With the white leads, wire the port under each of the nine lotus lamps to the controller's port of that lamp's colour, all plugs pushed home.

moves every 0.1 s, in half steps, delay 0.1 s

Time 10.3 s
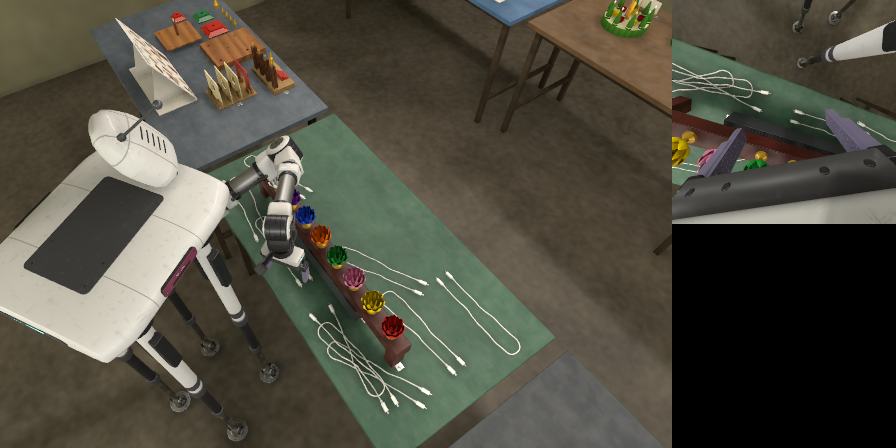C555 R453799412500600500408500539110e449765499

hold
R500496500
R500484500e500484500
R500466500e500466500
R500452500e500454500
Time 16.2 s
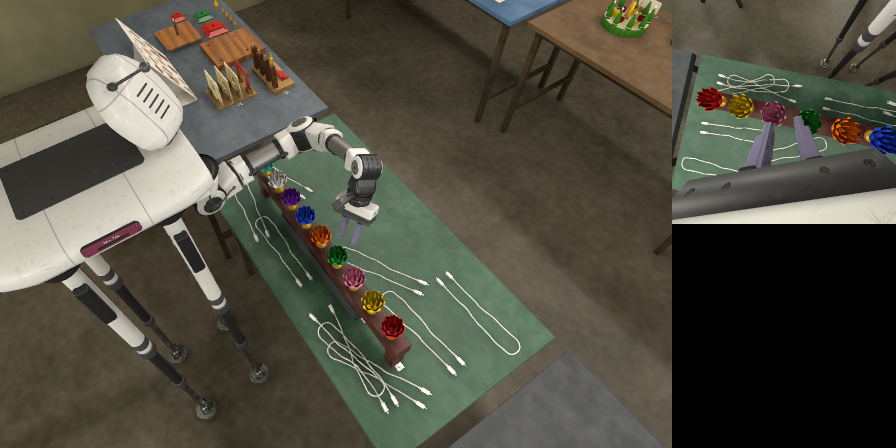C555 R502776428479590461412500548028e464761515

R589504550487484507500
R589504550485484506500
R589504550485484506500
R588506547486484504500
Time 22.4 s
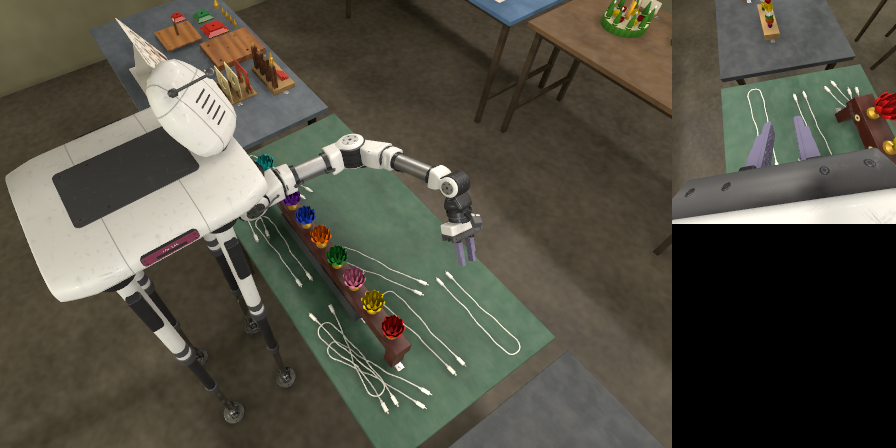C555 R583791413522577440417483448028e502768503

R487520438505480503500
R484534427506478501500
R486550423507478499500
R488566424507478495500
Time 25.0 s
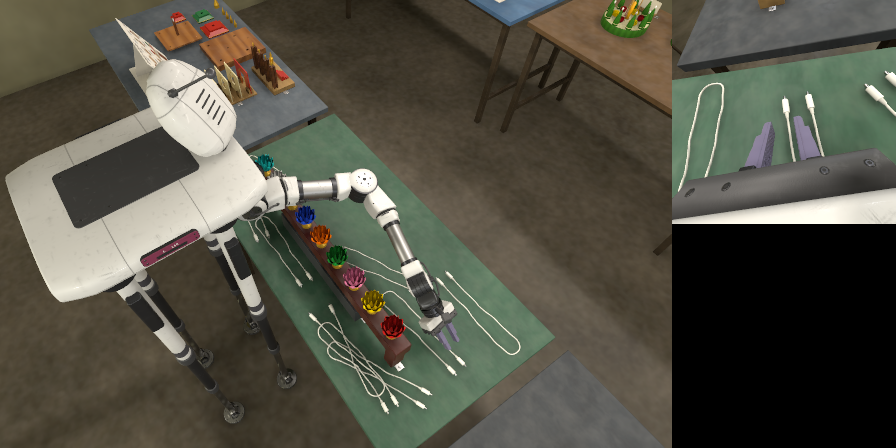C555 R579853376547570447425500434028e509787483

R523526467500504500500
R520530472500504500500
R516526479
R511522485
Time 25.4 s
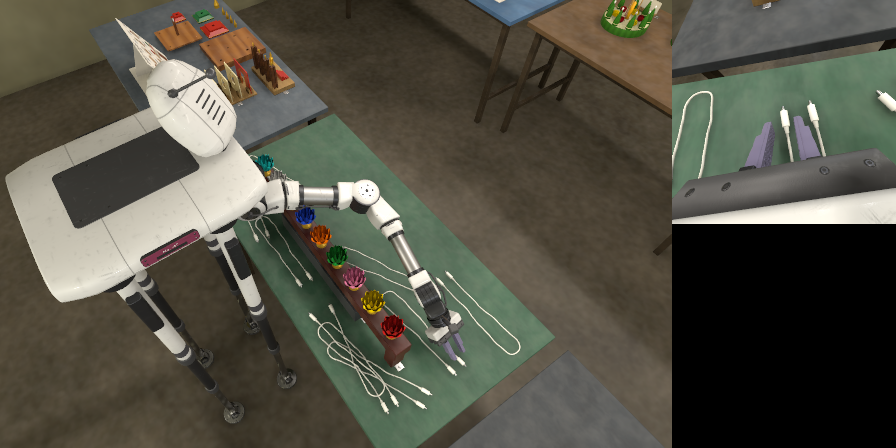C555 R584859370545571446423500436028e510790473

R508518491
R505514496
R502508497
R501506498
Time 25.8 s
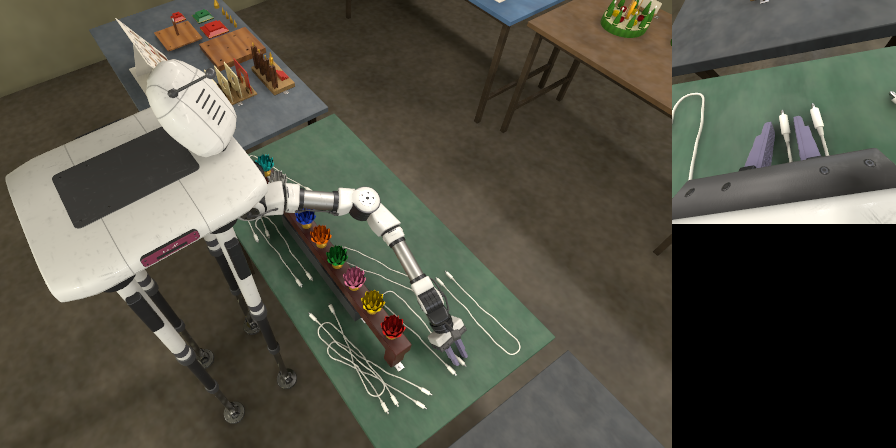C555 R585863368545571446423500436028e510792469

hold
hold
R501506498499500502472
hold
hold
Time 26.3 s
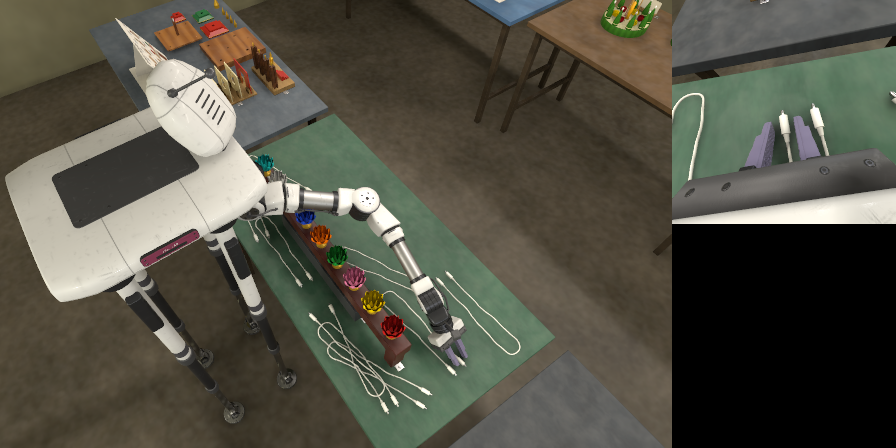C555 R585863368545571445423500436028e510793469

hold
hold
hold
hold
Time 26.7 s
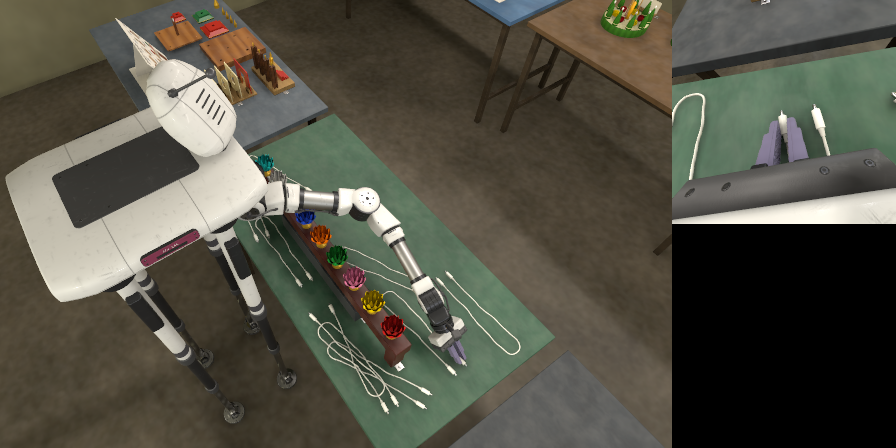C555 R586863368545570445423500436010e510793469

hold
R498496499502502501500
R497484501e503482504
R498464508502504497500e505470516
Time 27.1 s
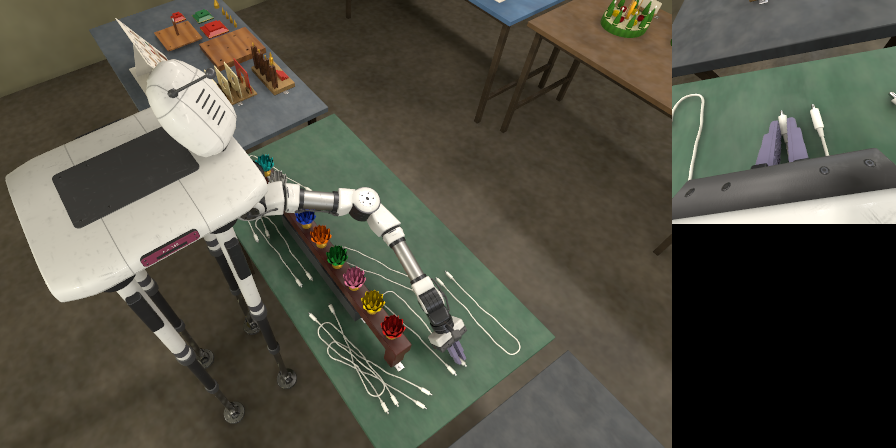C555 R585862367545571445422500437010e510792469

R495450518502510492500
R490442526507518488500
R488438537512524484500
R482440548514528483500
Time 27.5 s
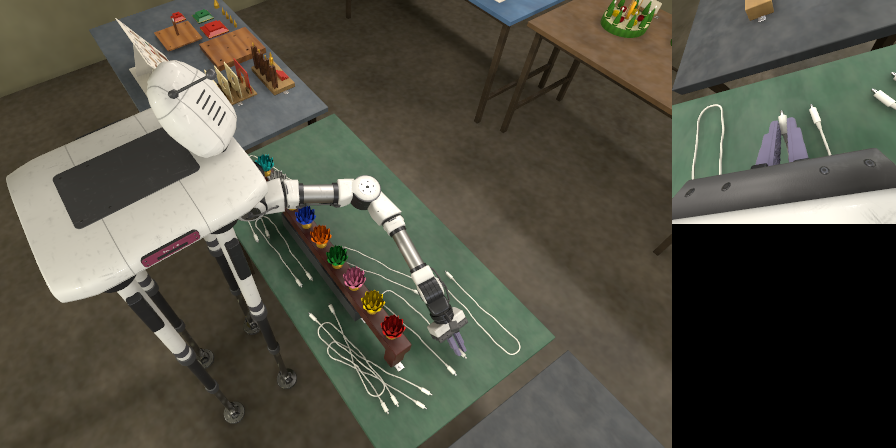C555 R584851372544570444417508445010e511785475

R478440556516530484500
R471440568517530486500
R463442578516530488500
R457450581517532491500
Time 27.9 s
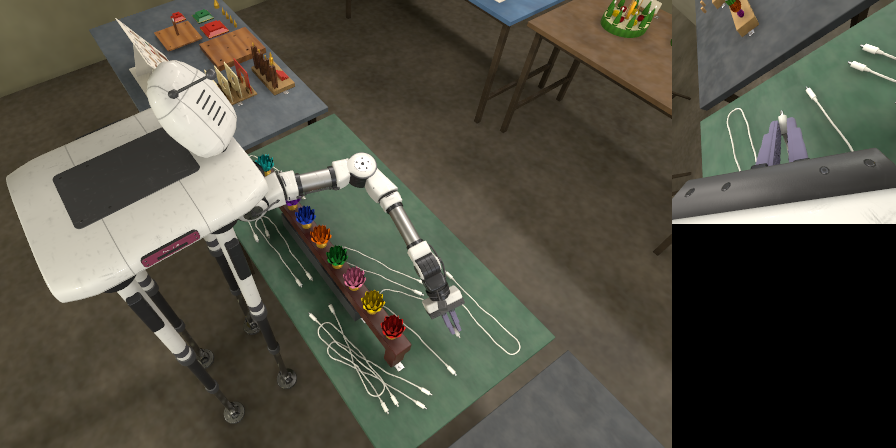C555 R578838385540572443409524466010e508774489

R451460583517534494500
R447470582518534496500
R443478581519534499500
R439486580517536503500
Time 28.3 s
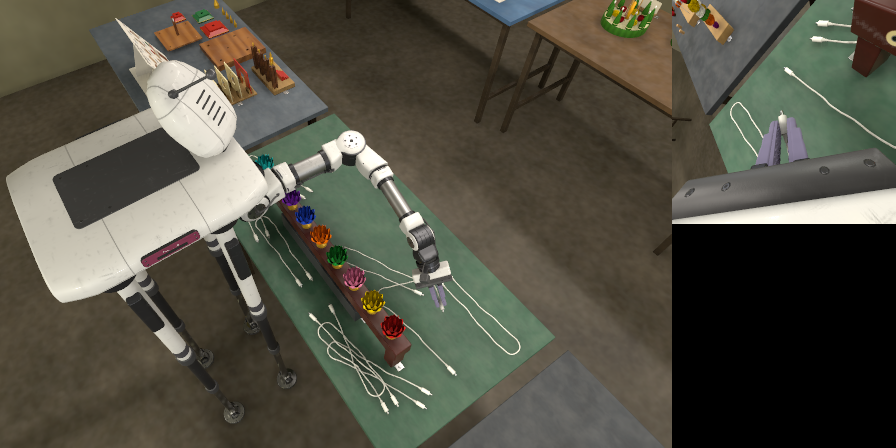C555 R566830405528578445405531495010e498766509

R436492581513536505500
R434498577511538509500
R434502573510538510500
R432506567508536511500
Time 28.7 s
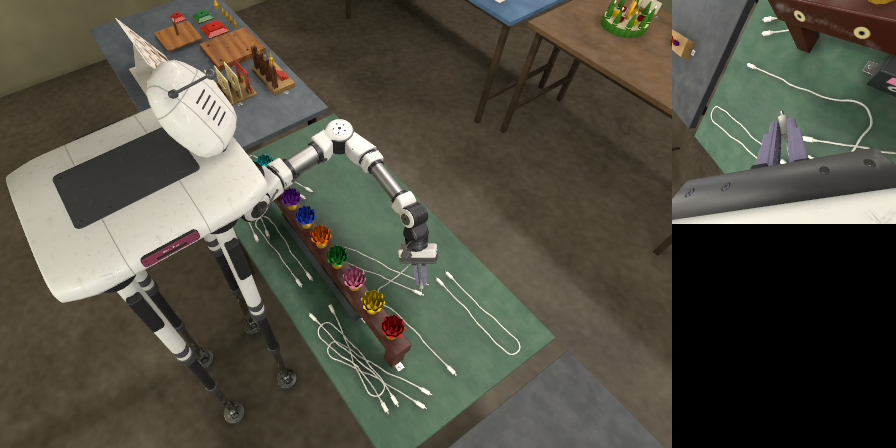C555 R553829419512584446406527521010e491767519

R432510563505536512500
R431516558503536515500
R430524555504536518500e478518522
R428534554502536517500
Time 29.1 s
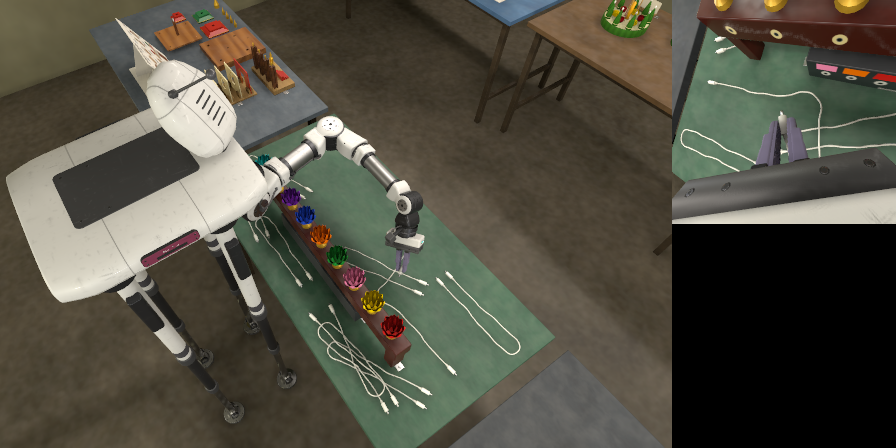C555 R538831432490585449413518545010e484771527

R427544548501536519500
R431552541498534520500
R441548536495532520500
R448546528494532519500
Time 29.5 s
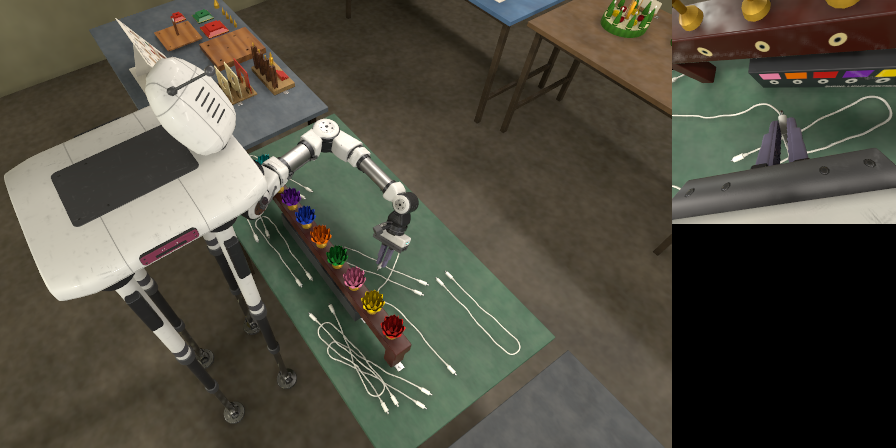C555 R523840442467582453426507566010e479778531

R451544523494530519500
R454546516495526518500
R459546511496520516500
R468540505499512511500
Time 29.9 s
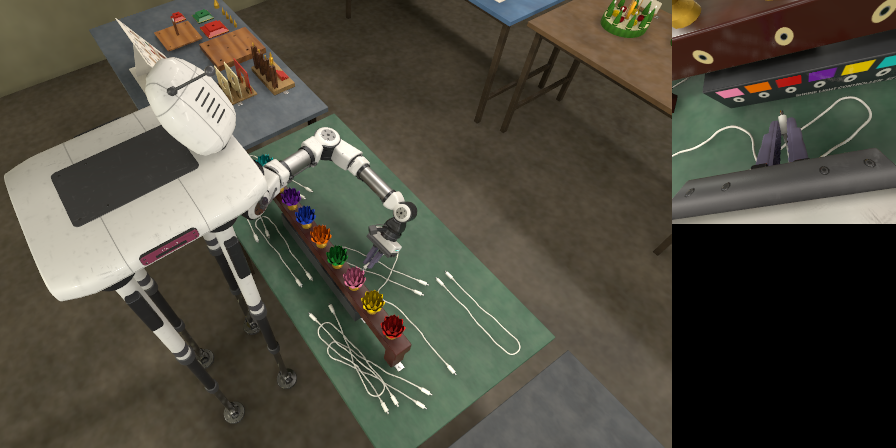C555 R513850446447574458440502580010e479786530

R478532502502506505500
R488522498
R493516496
R497508498500500500500
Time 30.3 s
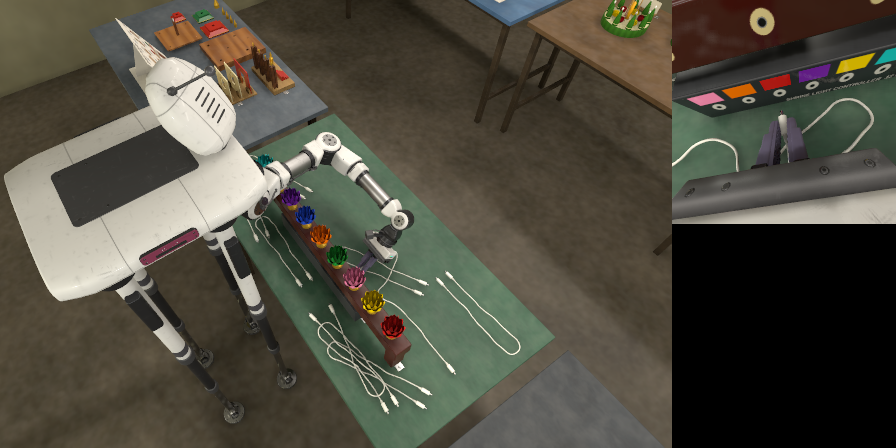C555 R508856446442571461444500583010e480791529

R498504499
hold
hold
hold
R494498499
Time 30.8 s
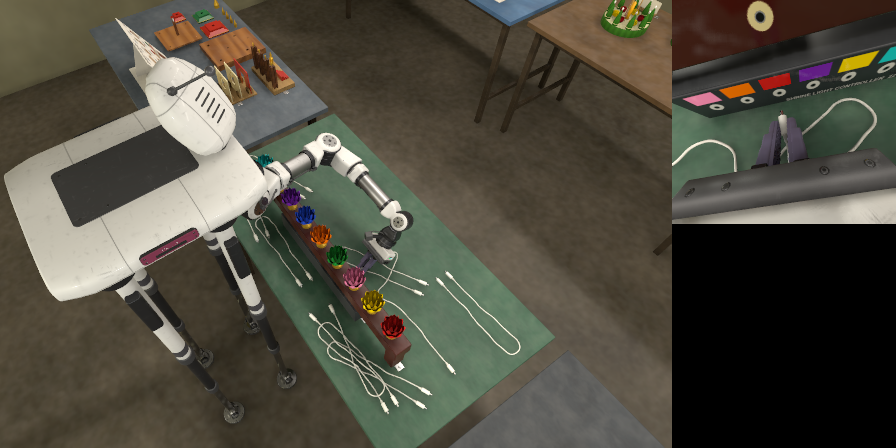C555 R508857446442571461444500583010e479791529

R487496495
R483494493499502502500
R484494491
R486496492
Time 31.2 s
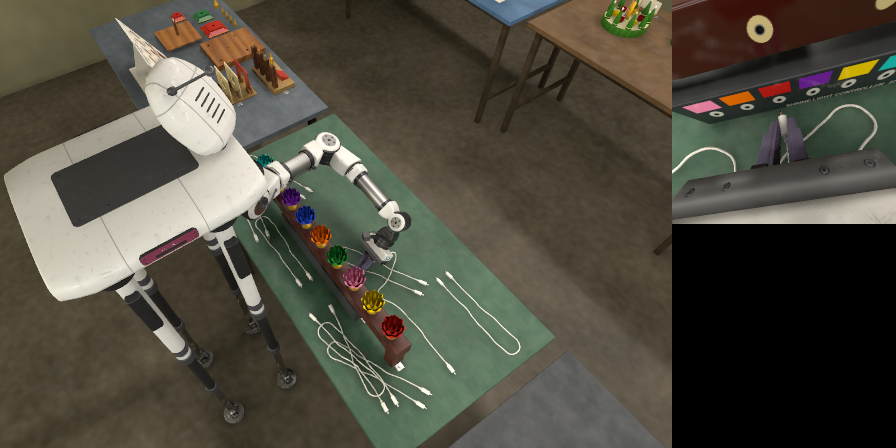C555 R505856445441571461445500583010e479791529

R486498492
R486500492
R488500493
R491500492
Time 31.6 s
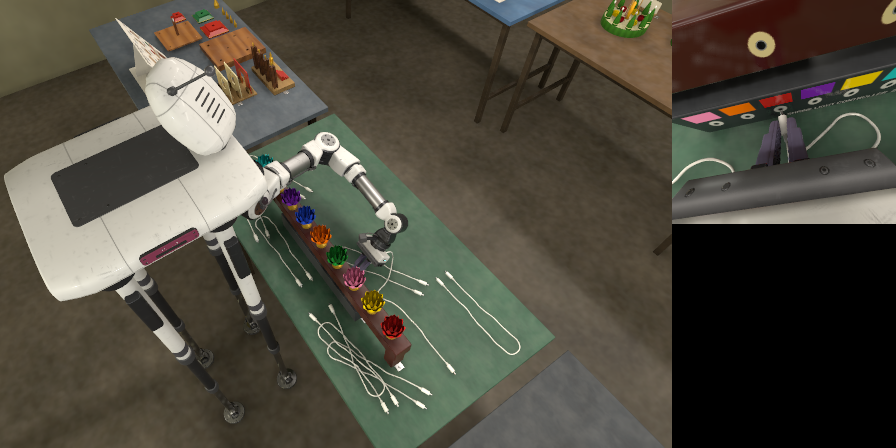C555 R502856443441571461445500583010e478791530

R488500493
R484500491
R483500490
R481500489
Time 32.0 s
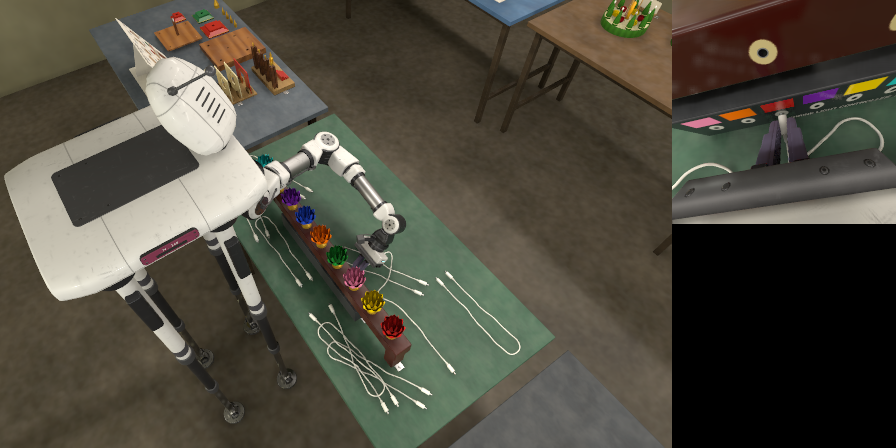C555 R501856442442572461444500583010e478791530

R479500488
R477500487
R475500484
R472500484
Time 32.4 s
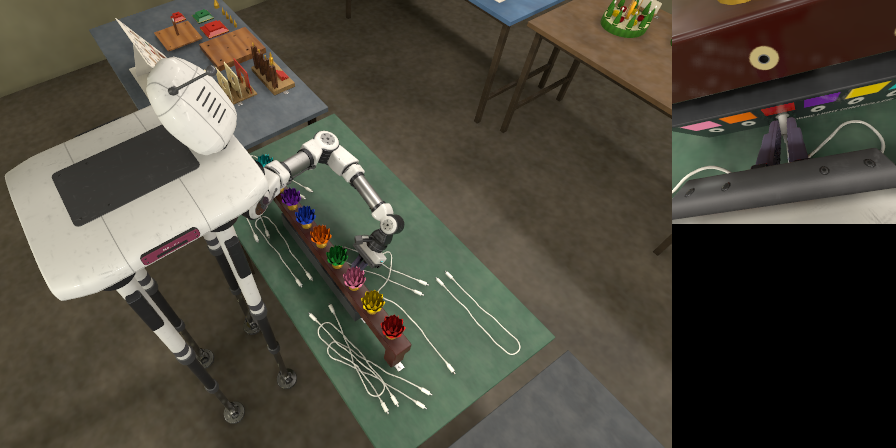C555 R500856441443573461444500583010e477791530

R476502486
R483502490
R490502494
R497502498
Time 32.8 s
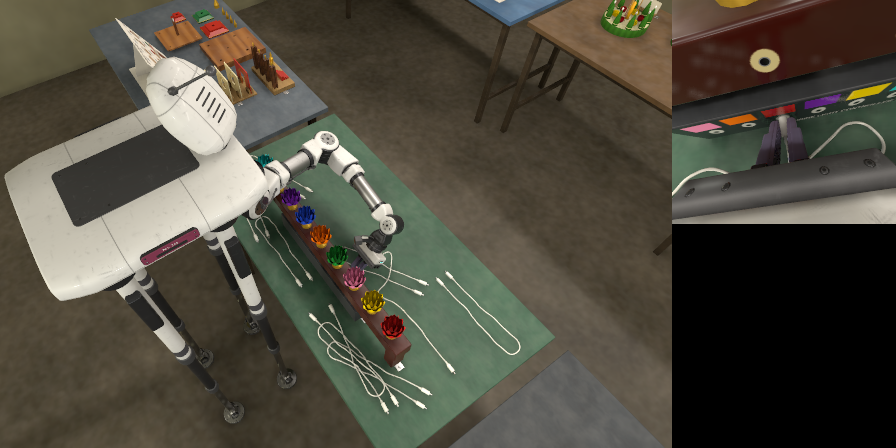C555 R500856441443572461444500583010e478791530

R501500503
R503500504
R504500505
hold
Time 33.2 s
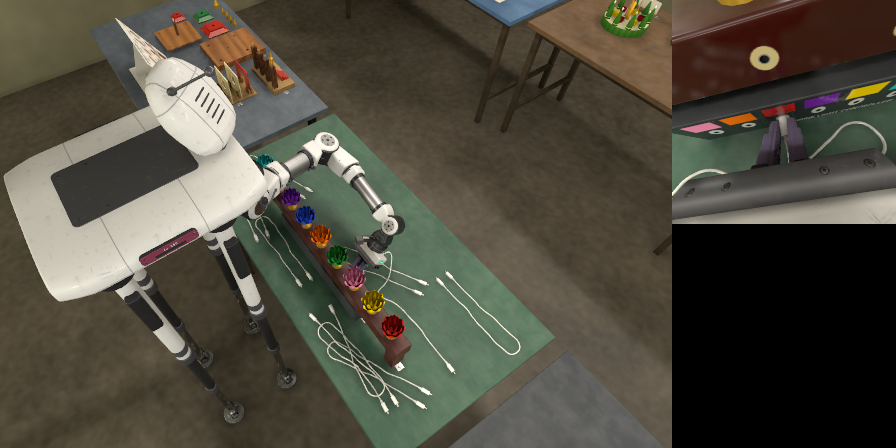C555 R500856441441571461445500583010e478792530

hold
R500500500500500500500
hold
hold
hold
R500500500
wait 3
R500500500500500500518
hold
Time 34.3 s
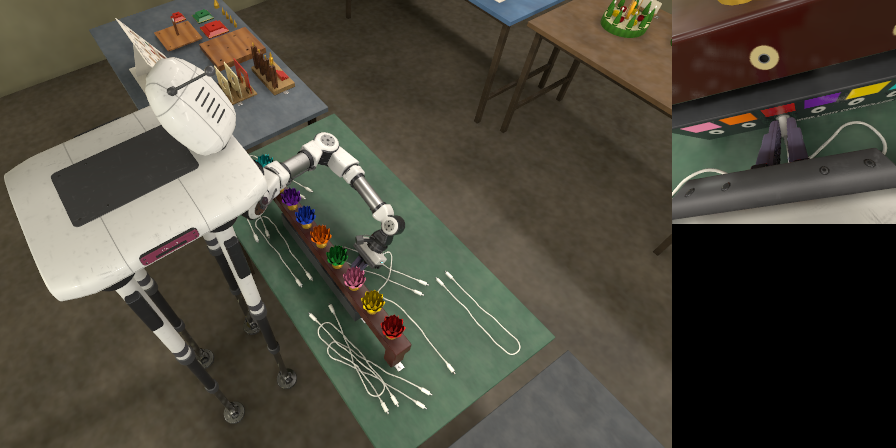C555 R500856441441570461444500583010e478792530

hold
hold
hold
hold
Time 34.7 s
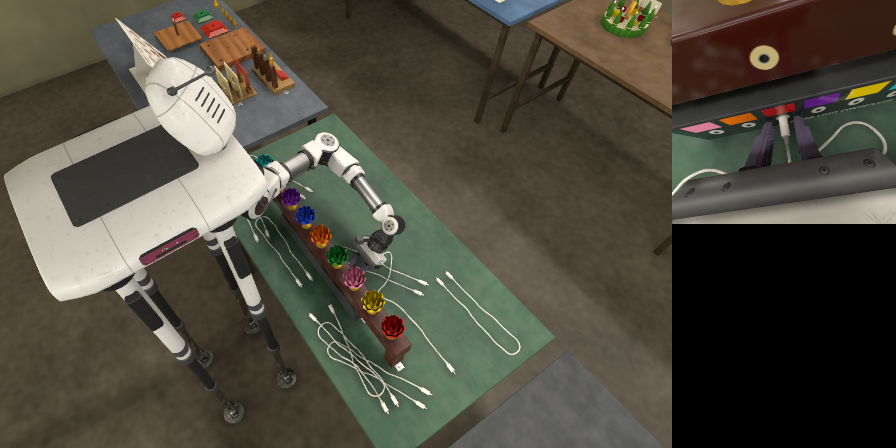C555 R500856441441570461444500583028e478792530

R502498501
R510492506
R519484511501498498500
R526474508502492492500
R531466502504486489500
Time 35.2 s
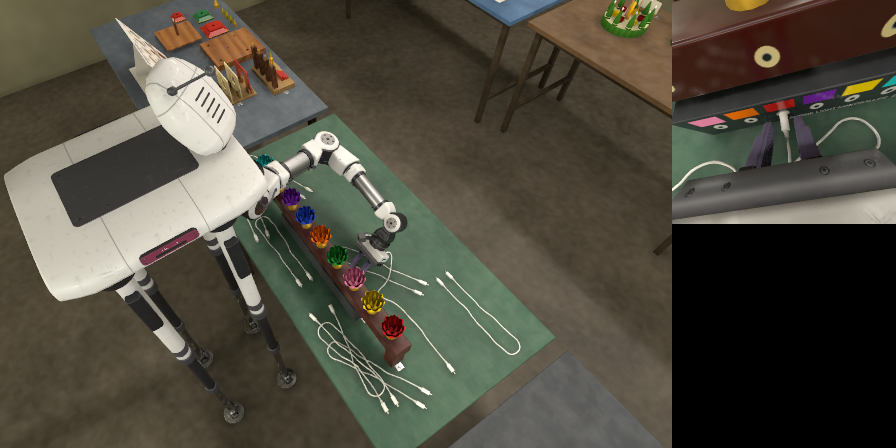C555 R502854442442571460443500582028e478791530

R533462494506478485500
R535462487508472482500
R537460479510468483500
R539456471509466484500
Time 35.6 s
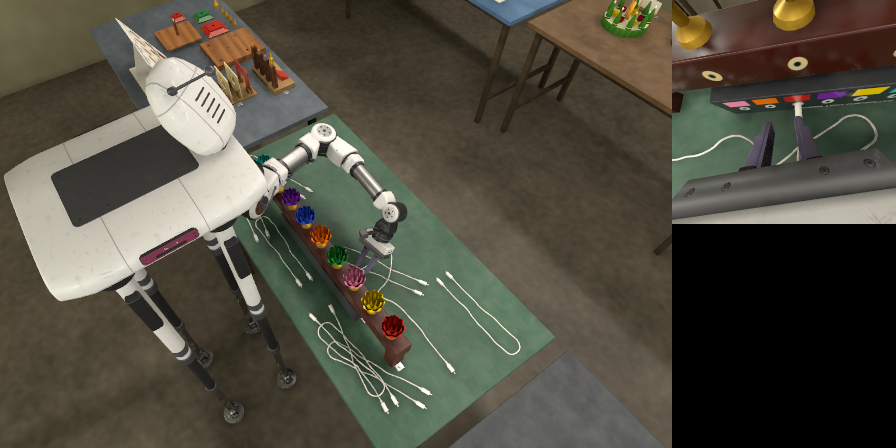C555 R510845441459580456430503571028e476784533

R543452464504466484500
R549450458503466483500
R552456451502464485500
R553464447498464487500
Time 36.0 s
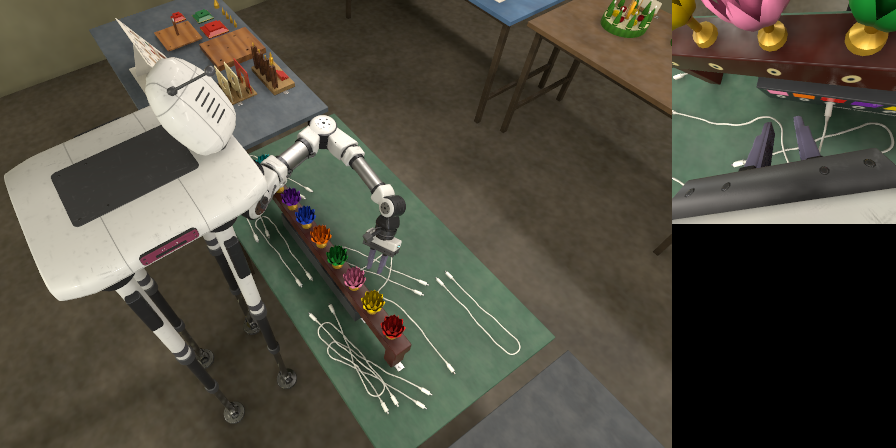C555 R520835433480585451415510552028e477775533

R554474445497464489500
R554484445496462491500
R557492440494462494500
R560496435491462495500
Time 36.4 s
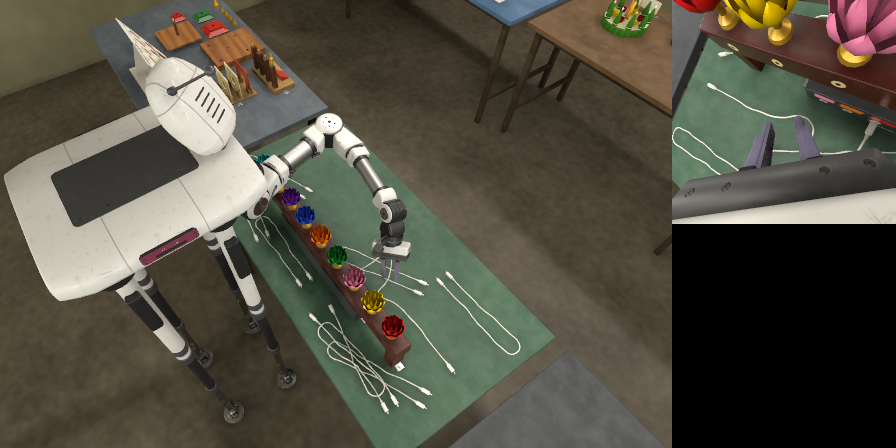C555 R532830421501585447405517526028e483769528

R562500431489462499500
R562500431487462502500
R555500435486464504500
R553500438486464504500
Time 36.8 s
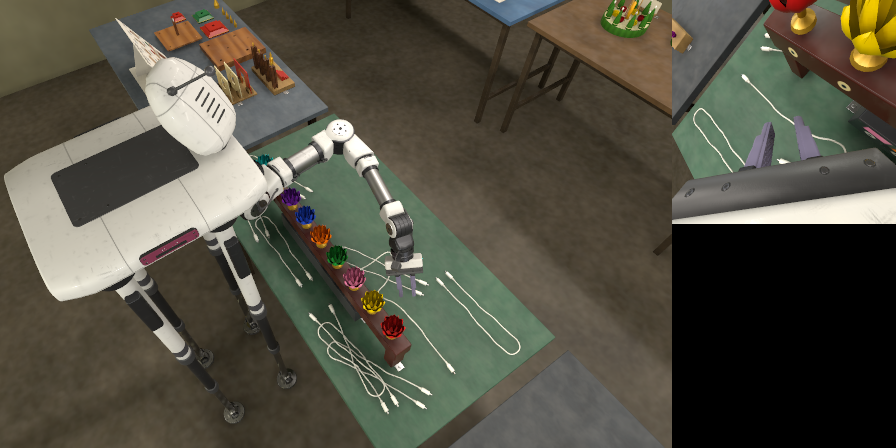C555 R545830406516581443402518498028e492767518

R556500445488464505500
R562502450486464508500
R577510461481468513500
R586522466481470514500
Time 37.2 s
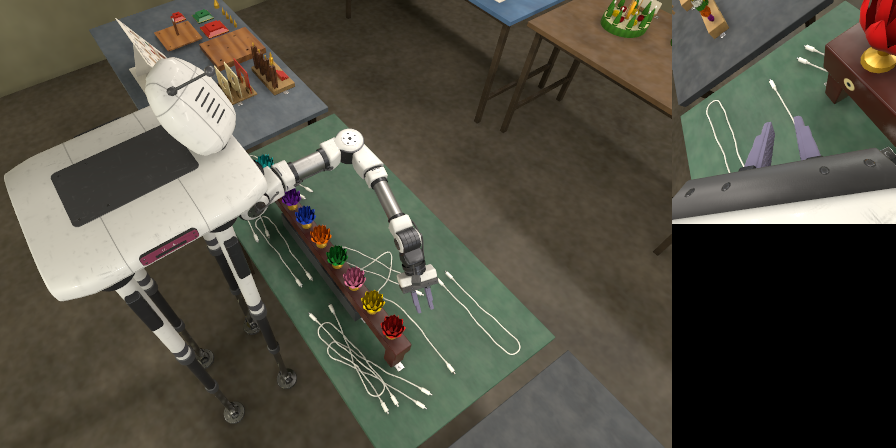C555 R558830395527576441405511471028e499767508

R575538457482470515500e526538446
R550550443484470512500
R520554436490470506500
R497554436496472500500
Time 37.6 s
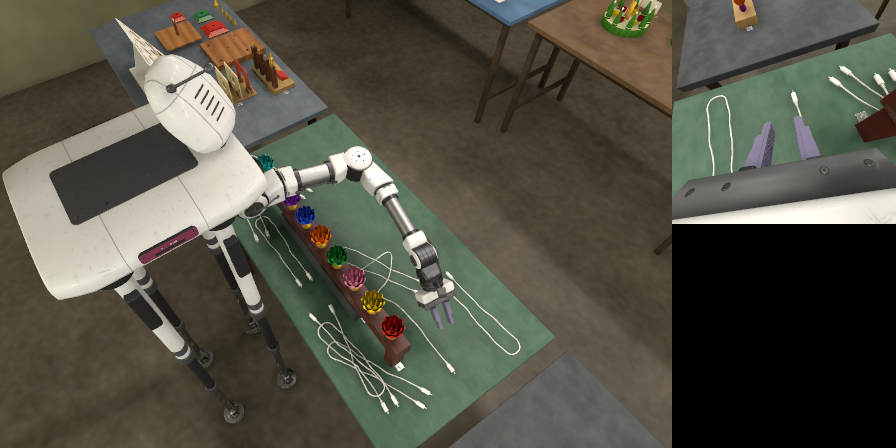C555 R572839385533571438413497450028e505775497

R487546445499478497500
R486542455502484497500
R491534467504488497500
R495528476
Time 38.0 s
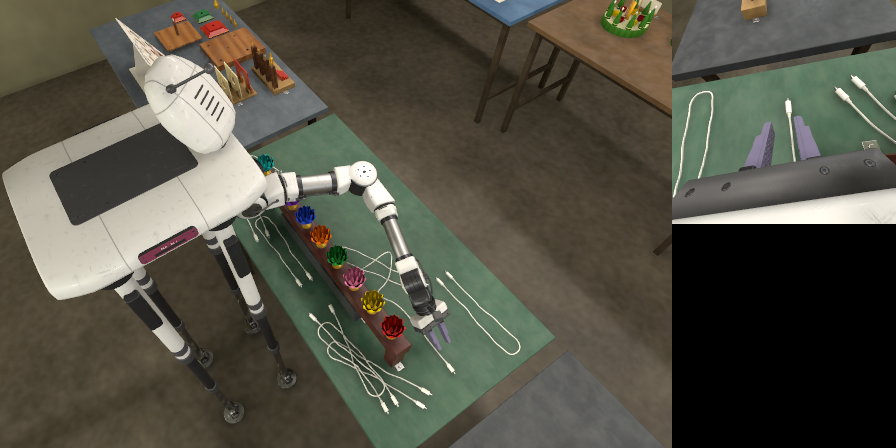C555 R570848373543570444421499438028e508780486

R498522487501496498500
R498516495
R501508498
R501504498
